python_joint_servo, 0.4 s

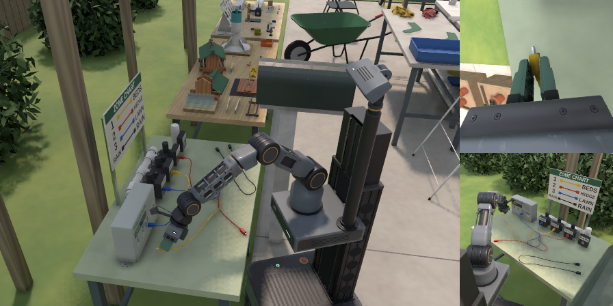R joints -15 44 77 2 26 36, 691 170 902, 52 15 -84, -28 -90 -34, 13. Torso joints 439. Base. Camera 755 1289 2061, -22 -80 -56, -97 25 2
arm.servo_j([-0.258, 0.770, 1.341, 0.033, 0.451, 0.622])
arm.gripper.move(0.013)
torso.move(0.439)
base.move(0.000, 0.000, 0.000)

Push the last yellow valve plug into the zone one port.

arm.servo_j([-0.245, 0.853, 1.219, -0.040, 0.476, 0.769])
arm.gripper.move(0.000)
